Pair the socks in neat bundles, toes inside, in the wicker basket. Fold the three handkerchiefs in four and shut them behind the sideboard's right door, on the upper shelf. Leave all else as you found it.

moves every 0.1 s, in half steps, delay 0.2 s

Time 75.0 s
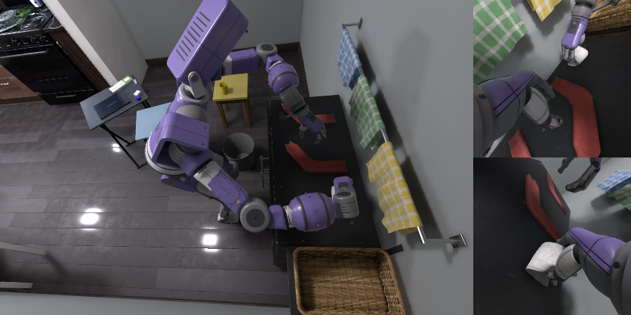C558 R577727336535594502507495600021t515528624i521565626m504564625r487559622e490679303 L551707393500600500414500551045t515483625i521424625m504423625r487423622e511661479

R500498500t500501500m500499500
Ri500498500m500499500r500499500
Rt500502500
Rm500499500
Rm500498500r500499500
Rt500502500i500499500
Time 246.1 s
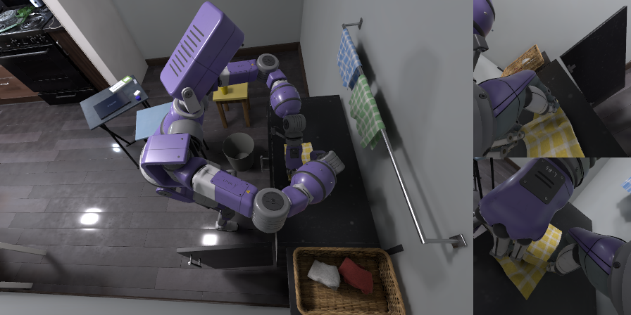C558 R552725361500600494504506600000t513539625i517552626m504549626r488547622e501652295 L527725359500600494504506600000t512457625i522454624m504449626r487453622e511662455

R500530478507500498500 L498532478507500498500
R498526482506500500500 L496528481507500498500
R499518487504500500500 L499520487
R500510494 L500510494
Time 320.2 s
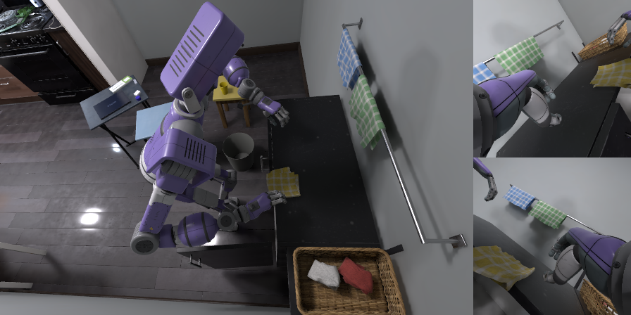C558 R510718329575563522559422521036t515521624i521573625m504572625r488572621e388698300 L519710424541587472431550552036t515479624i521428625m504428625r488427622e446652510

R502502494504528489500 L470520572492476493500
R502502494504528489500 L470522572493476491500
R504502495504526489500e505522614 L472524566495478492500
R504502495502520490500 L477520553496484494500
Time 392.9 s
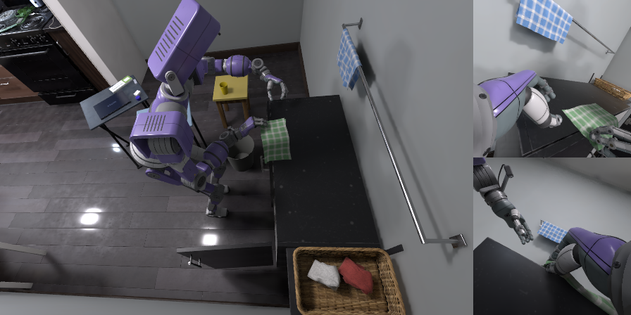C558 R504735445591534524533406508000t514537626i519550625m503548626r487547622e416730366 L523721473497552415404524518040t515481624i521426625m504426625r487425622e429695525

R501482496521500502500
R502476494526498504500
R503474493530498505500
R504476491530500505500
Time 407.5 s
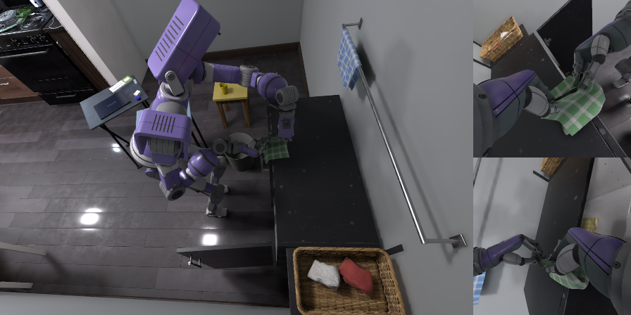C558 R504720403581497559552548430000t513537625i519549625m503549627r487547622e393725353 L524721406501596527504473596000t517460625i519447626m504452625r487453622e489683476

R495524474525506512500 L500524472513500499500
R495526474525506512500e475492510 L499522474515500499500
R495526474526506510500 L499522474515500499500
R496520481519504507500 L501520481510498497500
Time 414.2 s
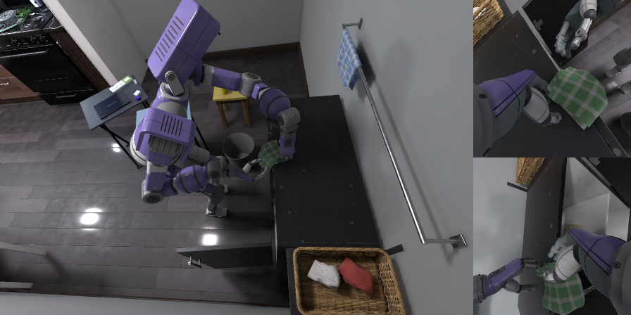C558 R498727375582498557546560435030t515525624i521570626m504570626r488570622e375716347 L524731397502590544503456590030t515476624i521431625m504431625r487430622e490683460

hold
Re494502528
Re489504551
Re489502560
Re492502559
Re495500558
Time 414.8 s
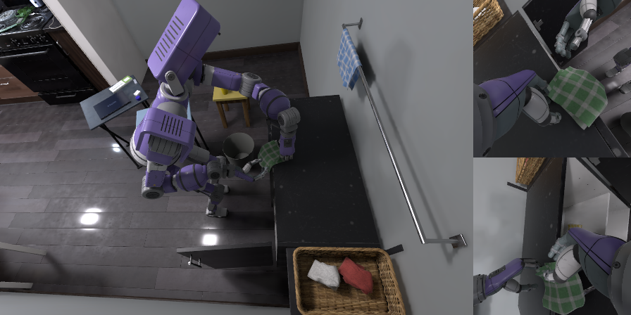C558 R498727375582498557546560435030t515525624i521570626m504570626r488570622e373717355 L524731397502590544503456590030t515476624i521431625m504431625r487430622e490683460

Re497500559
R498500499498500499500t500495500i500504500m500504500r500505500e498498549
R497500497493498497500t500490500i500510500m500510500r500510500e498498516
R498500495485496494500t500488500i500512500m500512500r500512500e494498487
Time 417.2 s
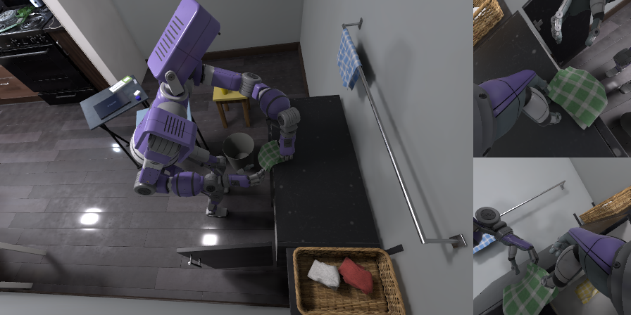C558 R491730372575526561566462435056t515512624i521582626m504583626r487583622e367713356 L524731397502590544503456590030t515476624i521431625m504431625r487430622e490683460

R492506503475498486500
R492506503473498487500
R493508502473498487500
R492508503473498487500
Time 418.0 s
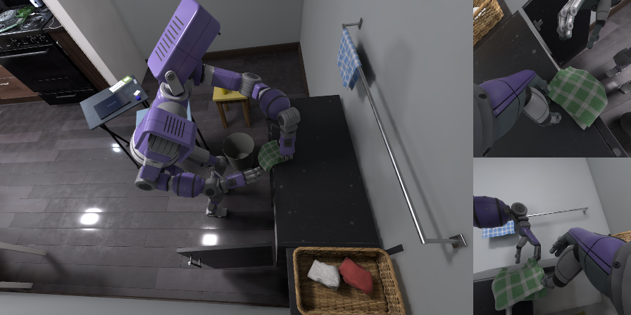C558 R487734373581532549553425461056t515512624i521582626m504583626r487583622e368714362 L524731397502590544503456590030t515476624i521431625m504431625r487430622e490683460

R492512505473498487500e503502493
R492512505473498487500e502502484
R492512505473498487500e503502482
R492512505473498487500e504502480
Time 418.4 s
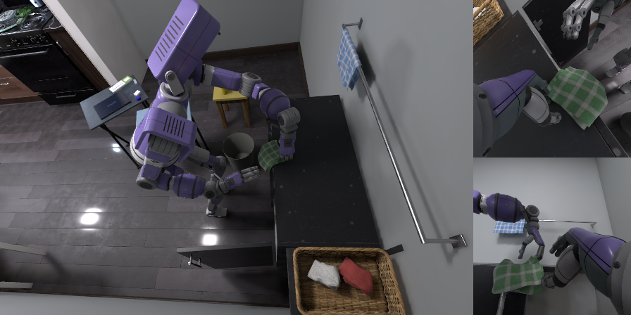C558 R485736373583533544546415476056t515512624i521582626m504583626r487583622e368714362 L524731397502590544503456590030t515476624i521431625m504431625r487430622e490683460

R490512503473498485500e504500480
R490512505473498485500e504500478
R492514505473500487500e504500478
R492514505475500488500e504500478
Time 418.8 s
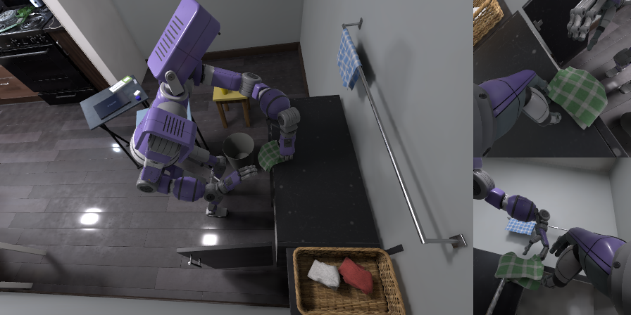C558 R483739374587532538535406498056t515512624i521582626m504583626r487583622e369714358 L524731397502590544503456590030t515476624i521431625m504431625r487430622e490683460

R492510503480498490500e503500482
R495508502485498494500e502500488
Re501500492
R499500502498500499500
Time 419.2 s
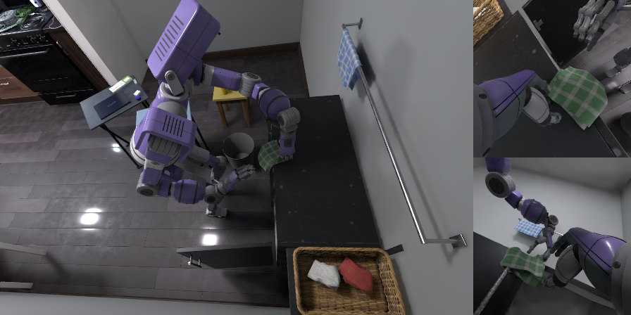C558 R482741375589531534529405511056t515512624i521582626m504583626r487583622e370714354 L524731397502590544503456590030t515476624i521431625m504431625r487430622e490683460

hold
hold
L501500498
L503502497
L507502494
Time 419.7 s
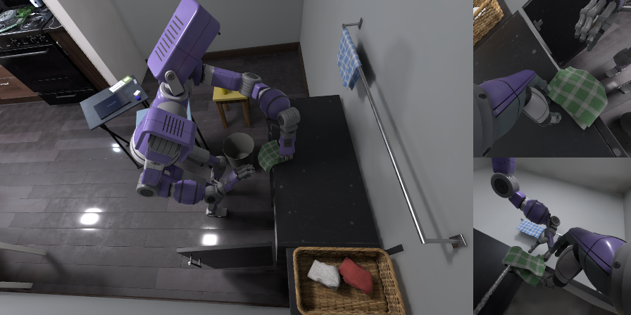C558 R482741375589531534529405511056t515512624i521582626m504583626r487583622e370714354 L524731397502590544503456590030t515476624i521431625m504431625r487430622e490683460

L507502492
L507500492
L507500492
L510500491
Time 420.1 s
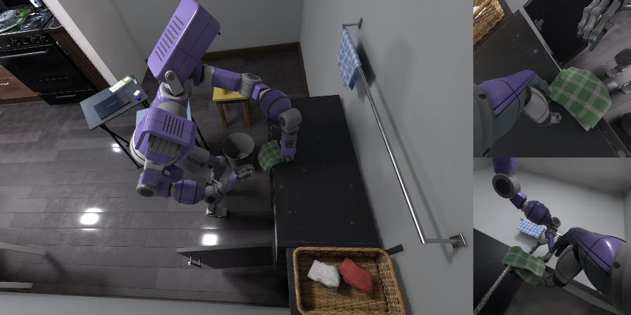C558 R482741375589531534529405511056t515512624i521582626m504583626r487583622e370714354 L526732395501590544504456590030t515476624i521431625m504431625r487430622e490682458

L510500491
L510500491
L510500491
L510500491
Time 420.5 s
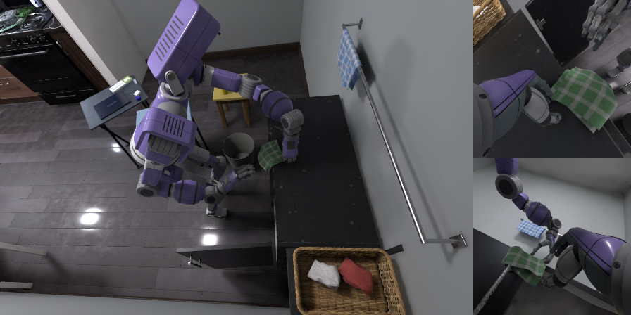C558 R482741375589531534529405511056t515512624i521582626m504583626r487583622e370714354 L528732394501590544504456590030t515476624i521431625m504431625r487430622e491681455

L510500491
L509500493
L507500494
hold
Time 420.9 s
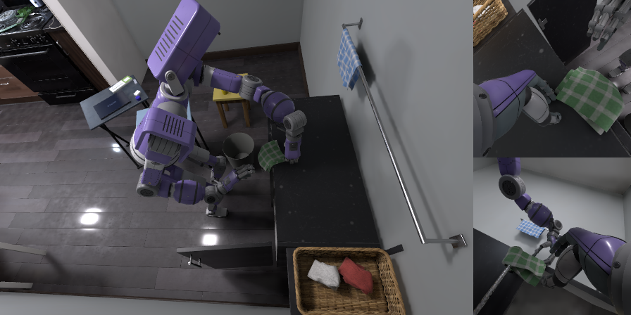C558 R482741375589531534529405511056t515512624i521582626m504583626r487583622e370714354 L530732392501590544503456590030t515476624i521431625m504431625r487430622e491680452

hold
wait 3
L500498500
hold
hold
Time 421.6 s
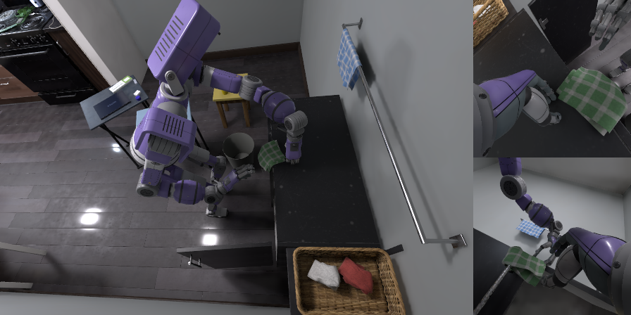C558 R482741375589531534529405511056t515512624i521582626m504583626r487583622e370714354 L530732391502590544503456590030t515476624i521431625m504431625r487430622e491679451

hold
L499496502494498500500
L499492504486496499500
L498490506477496498500
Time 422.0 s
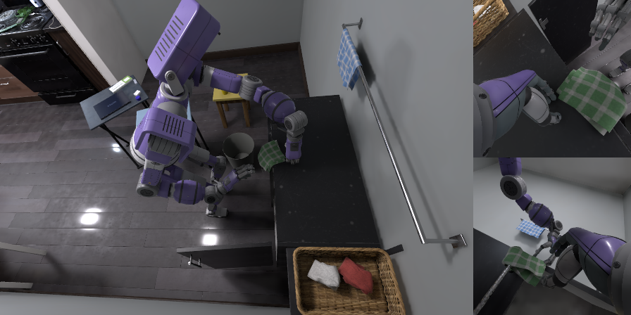C558 R482741375589531534529405511056t515512624i521582626m504583626r487583622e370714354 L530731391502591542503458591030t515476624i521431625m504431625r487430622e491680452

L495488507474496496500
L495486509474494496500
L492488510473494498500
L489490511471494497500
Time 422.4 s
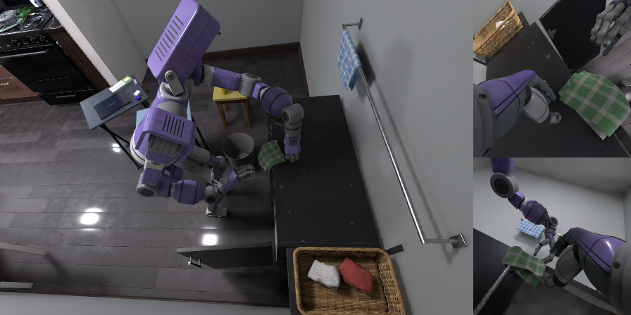C558 R482741375589531534529405511056t515512624i521582626m504583626r487583622e370714354 L529728392503597523498477597030t515476624i521431625m504431625r487430622e489684463

L489492513471494497500
L489496513475494497500
L487498512482490497500
L482500512490486498500
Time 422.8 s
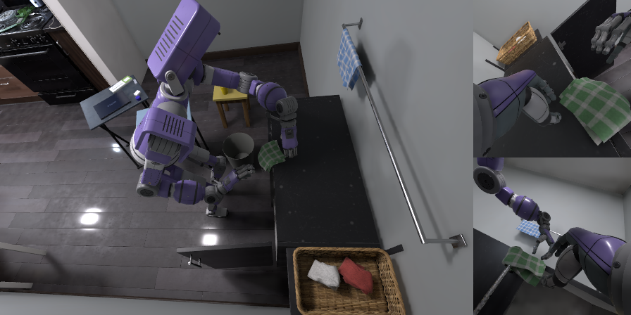C558 R482741375589531534529405511056t515512624i521582626m504583626r487583622e370714354 L527727394506600505494495600030t515476624i521431625m504431625r487430622e484691475

L475502516496482500500
L471502519499480502500
L471500521502480501500
L471502519500480500500
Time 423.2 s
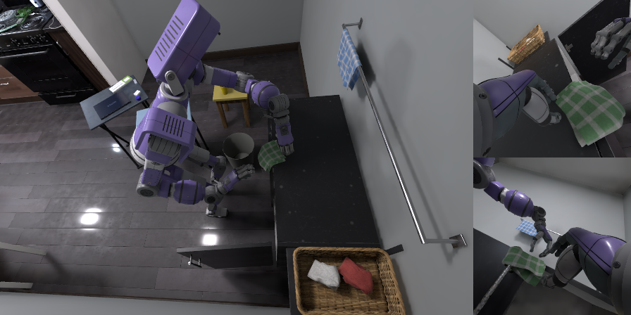C558 R482741375589531534529405511056t515512624i521582626m504583626r487583622e370714354 L521727397506600501479500598030t515476624i521431625m504431625r487430622e480695482

L475502516500480500500e470534510
L480504512500484500500e463548490
L486508508502488501500e463548479
L492518503e467540479
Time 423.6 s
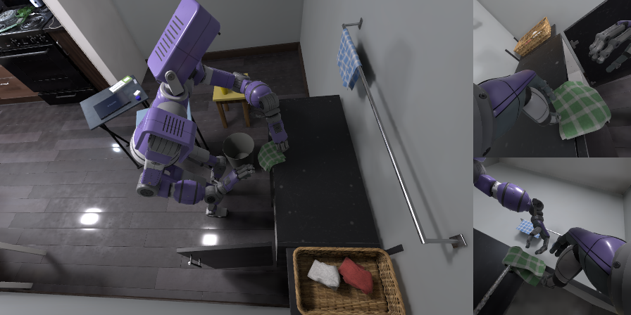C558 R482741375589531534529405511056t515512624i521582626m504583626r487583622e370714354 L516728400506600502467500594030t515476624i521431625m504431625r487430622e473702484

L495526502500498500500e470536484
L497526501e475528488
L499522502e482520491
L500514500e491510495
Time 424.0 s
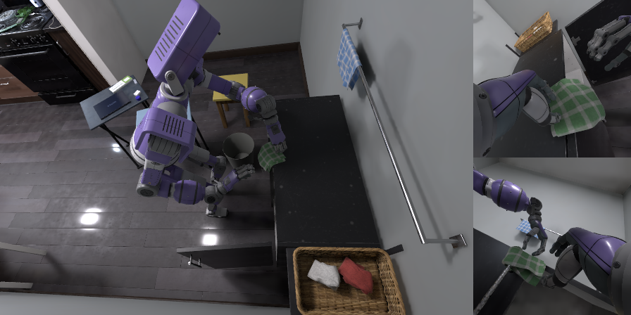C558 R482741375589531534529405511056t515512624i521582626m504583626r487583622e370714354 L515733401506600502464500593030t515476624i521431625m504431625r487430622e467709481

hold
Lt500499500
Li500499500
hold
L502502501500502500500
L506502502500504500500
L510502502502504501500
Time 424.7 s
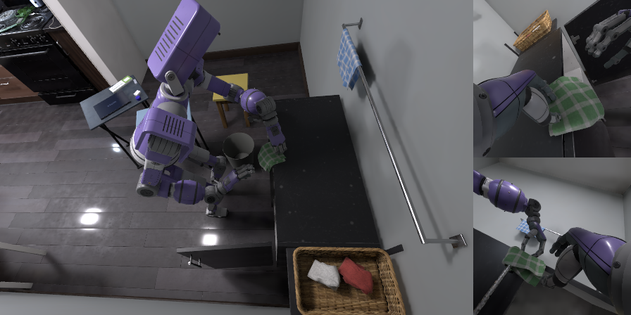C558 R482741375589531534529405511056t515512624i521582626m504583626r487583622e370714354 L515734401506600502465500594030t515476624i521431625m504431625r487430622e466710480

L514502503502506501500
L514502503500506500500
L513502505500506500500
L512502502500506500500i500499501
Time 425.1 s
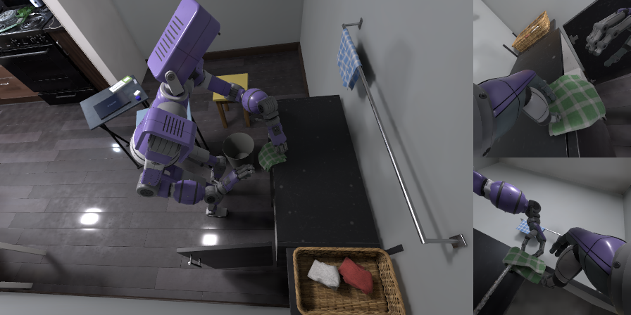C558 R482741375589531534529405511056t515512624i521582626m504583626r487583622e370714354 L517734402506600502468500595029t515475624i521431625m504431625r487430622e468709480

L514502503500506500500
L510502502500506500500
L507504503
hold
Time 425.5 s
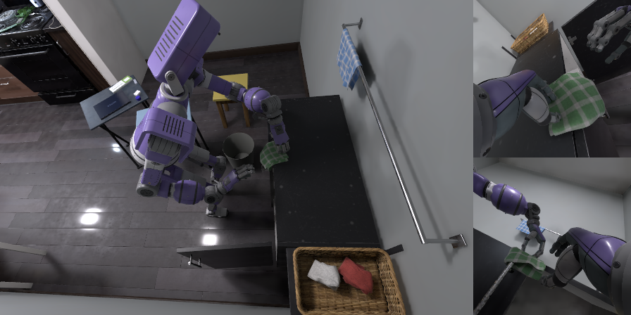C558 R482741375589531534529405511056t515512624i521582626m504583626r487583622e370714354 L520733402506600502473500596029t515475624i521431626m504431625r487430622e469708480

hold
hold
L506502502502504501500
L509502505502506501500t500501500
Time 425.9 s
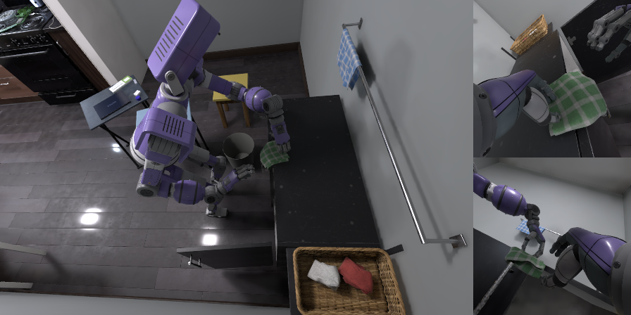C558 R482741375589531534529405511056t515512624i521582626m504583626r487583622e370714354 L520733402506600501474500596029t515475624i521431626m504431625r487430622e469708480

L512504507500508500500i500500499
L513502510500510500500
L515502510500512500500
L515502512500512500500
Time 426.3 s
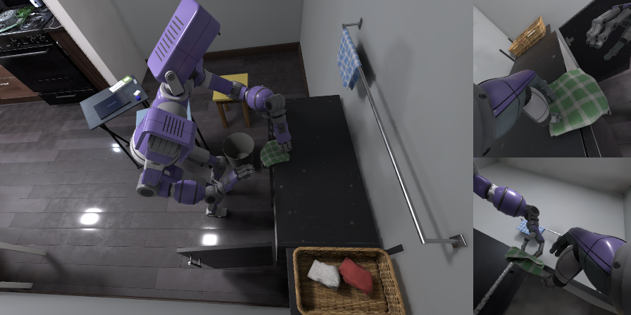C558 R482741375589531534529405511056t515512624i521582626m504583626r487583622e370714354 L523734404506600501480500598030t515476624i521431625m504431625r487430622e471706480

L512502513500510500500t500499500
L510502513500510500500
L510502513500510500500
L509502514500510500500t499501500
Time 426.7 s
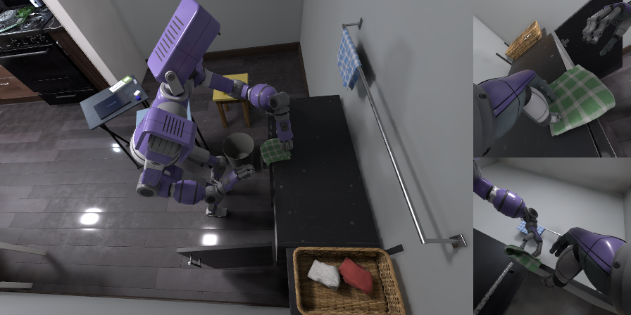C558 R482741375589531534529405511056t515512624i521582626m504583626r487583622e370714354 L525734406506600500488500599029t515475624i521430625m504431625r487430622e473704480

L509502514502508501500
L508502514502508501500
L508502514500508500500i500501501
L509502516500508500500
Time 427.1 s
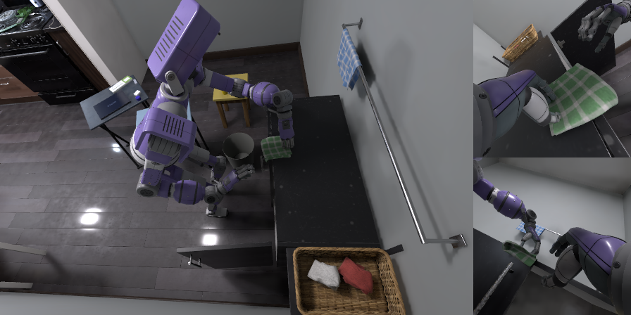C558 R482741375589531534529405511056t515512624i521582626m504583626r487583622e370714354 L527734409505600501495500600030t515475624i521430625m504431625r487430622e474703481

L509502516501510498500
L509502516501508498500
L508502514500506500500
L506502511502506501500
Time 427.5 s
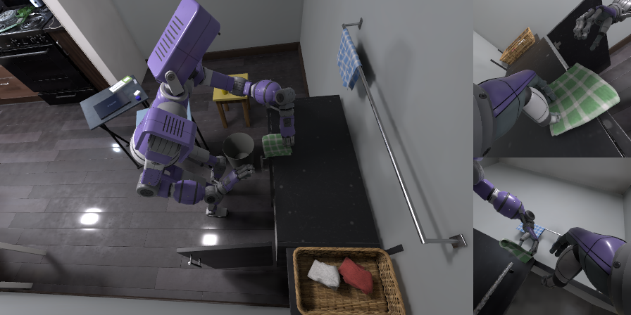C558 R482741375589531534529405511056t515512624i521582626m504583626r487583622e370714354 L529733413506600500502500600030t515476624i521431626m504431625r487430622e475702482

hold
hold
Li500501499
hold
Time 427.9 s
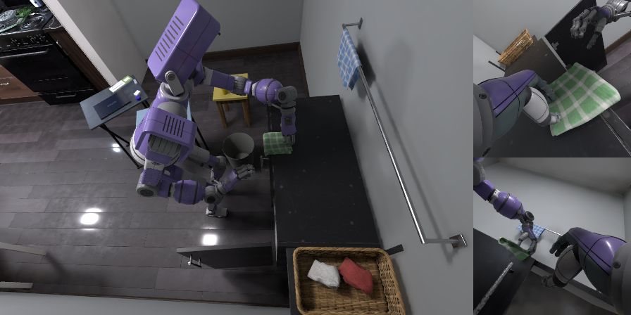C558 R482741375589531534529405511056t515512624i521582626m504583626r487583622e370714354 L529734414506600500504499600029t515476624i521431625m504431625r487430622e475701482

hold
Re503496471 L500502500
Re506492445
Re510490435
Re514490437
Re517490440 Lt501500500i500499500
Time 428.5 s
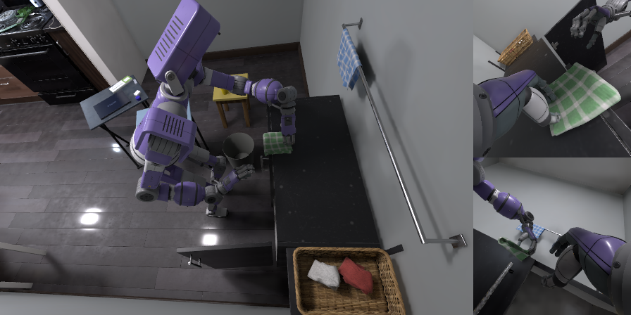C558 R482741375589531534529405511056t515512624i521582626m504583626r487583622e371713345 L529734414506600500504499600029t515476624i521431625m504431625r487430622e475701482

Re521490441
Re525488441
Re528488444 Li500499501
Re532488446
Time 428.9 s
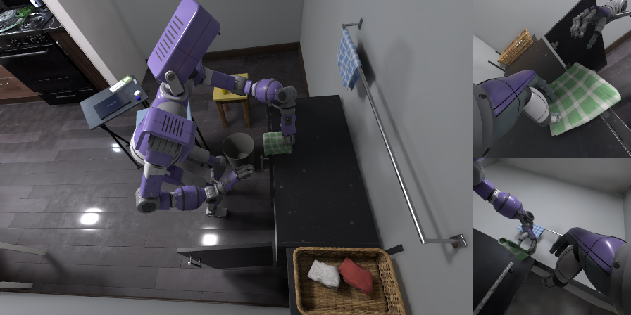C558 R482741375589531534529405511056t515512624i521582626m504583626r487583622e376711332 L529734414506600500504499600030t515476624i521431625m504431625r487430622e475701482

Re536488445 Lt500500501
Re539486449
Re545486451
Re548486454
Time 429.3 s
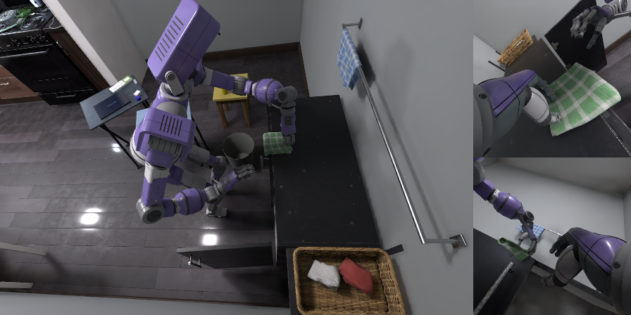C558 R482741375589531534529405511056t515512624i521582626m504583626r487583622e383708320 L529733414506600500504499600029t515476625i521431626m504431625r487430622e475701482

Re548488459 Lt500500499
Re551486462
Re552486466
Re555488470
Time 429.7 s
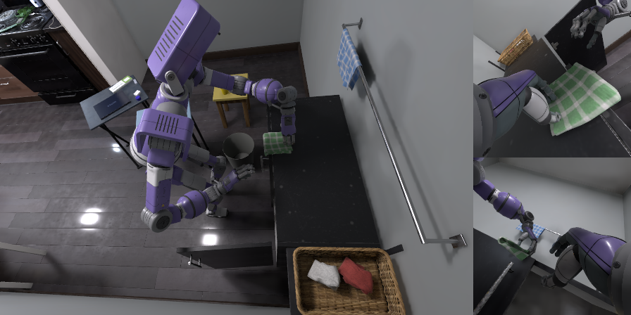C558 R482741375589531534529405511056t515512624i521582626m504583626r487583622e394705311 L529733414506600500504499600029t515475624i521431626m504431625r487430622e475701482

Rt500502501m500499500r500499500e553488473
R499498508500502500500t500503500i500499500r500497500e537496487
R499496519500504500500t501509499i500496499m500497499 Li500498500
R496494533499506502500t500501500i500497500m500497500
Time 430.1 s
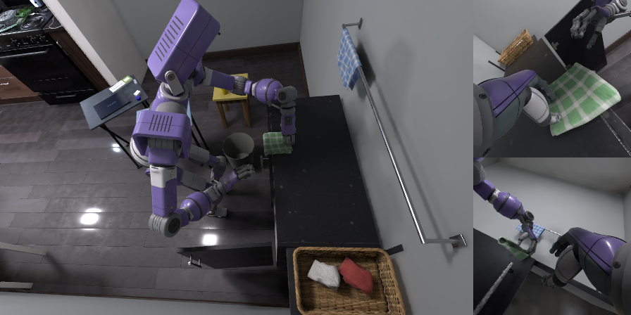C558 R482741375589531533529405511054t515513625i521582626m504582626r487582622e405702306 L529734414506600500504499600029t515476624i521431625m504431625r487430622e475701482

R496492543499510502500t500506500i500496500m500497500
R496492550501512503500t499497500i500500501m500499500
R499492551501512503500t500497500i500501500
R503494548499512502500
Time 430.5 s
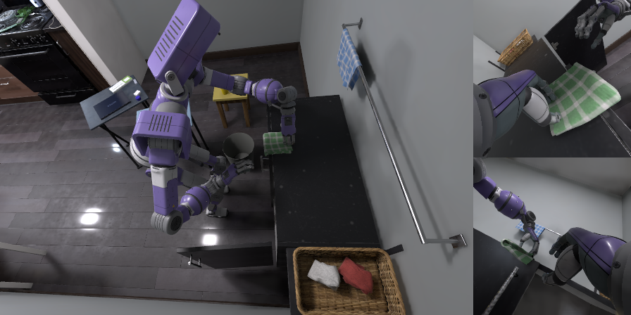C558 R481739385591532526531405509047t515517624i521578626m504579625r488580622e402708312 L529734414506600500504499600030t515476624i521431625m504431625r487430622e475701482

R507494548499512502500
R512496546499512502500
R515498544501512503500e500532549
R519500546501512503500
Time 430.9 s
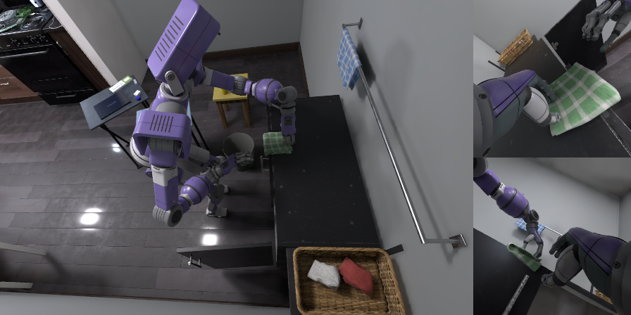C558 R482738394592533518533406507050t515514624i521579625m504579625r488580622e398715322 L529734414506600500504499600030t515476624i521431625m504431625r487430622e475701482

R522500547499512502500
R521502547499514502500 Li500498501
R521502545501514503500
R521502540499514502500
